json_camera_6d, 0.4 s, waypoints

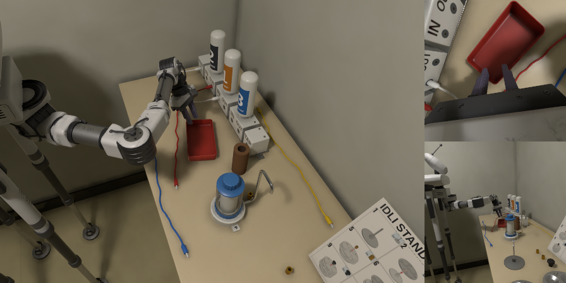R -79 -92 1227, 31 75 58, -51 65 -56, 30. Base. Camera 968, 2 -64 -77
{"arm": {"position": [-0.079, -0.092, 1.227], "rotation": [0.798, 0.125, -0.590, -0.515, 0.650, -0.559], "gripper": 0.030}, "base": [0.000, 0.000, 0.000]}

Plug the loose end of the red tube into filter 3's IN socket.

{"arm": {"position": [-0.101, -0.001, 1.153], "rotation": [0.506, 0.352, -0.787, -0.842, 0.398, -0.364], "gripper": 0.030}, "base": [0.000, 0.000, 0.000]}
